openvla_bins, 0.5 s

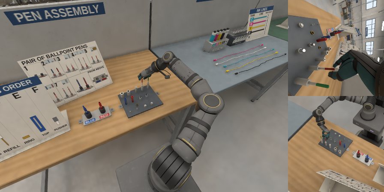R -11 -110 778, -30 25 92, -90 25 -37, 9, tips 13 24 105, 13 54 105, 6 37 62. Base. Camera 614, 0 -67 -74

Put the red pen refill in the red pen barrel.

128 129 128 128 128 128 6 128 132 128 128 125 128 128 128 128 128 128 128
